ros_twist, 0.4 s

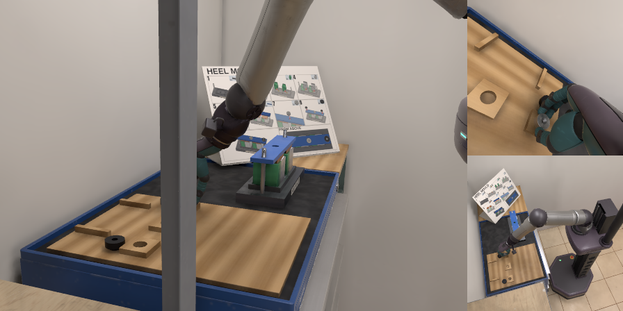R 632 -49 37, 0 0 -100, 100 -5 0, 21, tips 15 32 123, 24 67 126, 6 68 125, -10 40 63, -21 39 56. Base. Camera 253 762 357, 32 -91 -25, -94 -34 3

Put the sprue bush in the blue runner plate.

twist: {linear: {x: -0.051, y: -0.093, z: 0.169}, angular: {x: -0.01, y: 0.00, z: -0.05}}
gripper: {position: 0.006}
thumb: {thumb_x: 0.000, thumb_y: 0.000, thumb_z: 0.000}
index: {index_x: 0.002, index_y: -0.005, index_z: -0.002}
middle: {middle_x: 0.000, middle_y: -0.001, middle_z: 0.001}
ring: {ring_x: 0.000, ring_y: 0.000, ring_z: -0.007}
little: {little_x: -0.002, little_y: 0.000, little_z: -0.004}
cmd_vel: {linear: {x: 0.000, y: 0.000}, angular: {z: 0.000}}
